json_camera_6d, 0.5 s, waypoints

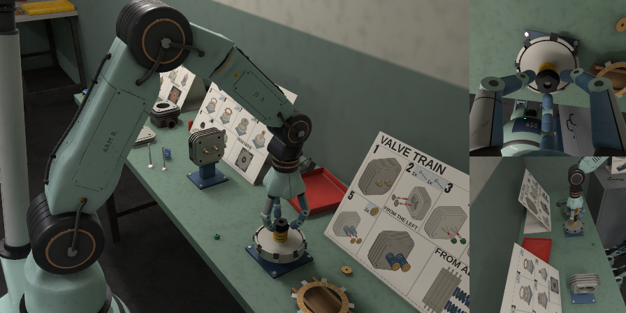R 110 151 1061, -1 87 50, 21 49 -85, 41, tips 0 -28 146, 25 14 147, -25 14 147. Base. Camera 769, 1 -87 -50
{"arm": {"position": [0.110, 0.151, 1.061], "rotation": [0.978, -0.097, 0.183, 0.207, 0.492, -0.846], "gripper": 0.041, "thumb": [0.000, -0.028, 0.146], "index": [0.025, 0.014, 0.147], "middle": [-0.025, 0.014, 0.147]}, "base": [0.000, 0.000, 0.000]}

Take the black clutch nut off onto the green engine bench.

{"arm": {"position": [0.110, 0.151, 1.061], "rotation": [0.928, 0.194, -0.317, -0.371, 0.464, -0.804], "gripper": 0.026, "thumb": [0.000, -0.019, 0.147], "index": [0.018, 0.010, 0.147], "middle": [-0.018, 0.010, 0.147]}, "base": [0.000, 0.000, 0.000]}
